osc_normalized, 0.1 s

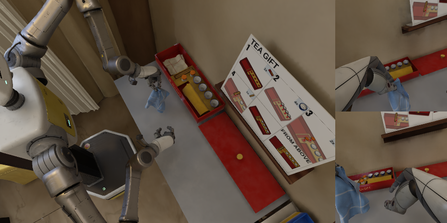R 496 -235 178, 24 69 -68, 94 -33 1, 13, tips 15 29 134, 16 71 135, 7 47 81, -11 44 71. L 559 -62 271, 3 -31 -95, -100 -9 0, 0, tips 17 -43 135, 18 -57 136, 7 -48 68, -11 -47 60. Base. Camera 405 -563 1169, 14 37 -92, 87 -48 -6

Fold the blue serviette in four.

[-0.015, -0.008, 0.008, 0.019, -0.006, -0.063, 0.74, 0.000, 0.000, 0.000, 0.000, 0.000, 0.000, 0.000, 0.000, 0.000, 0.000, 0.000, 0.000, 0.014, -0.022, 0.010, -0.010, -0.009, 0.083, 1.00, 0.000, 0.000, -0.006, 0.000, 0.000, 0.000, 0.000, 0.000, 0.000, 0.000, 0.000, 0.000, 0.000, 0.000, 0.000]
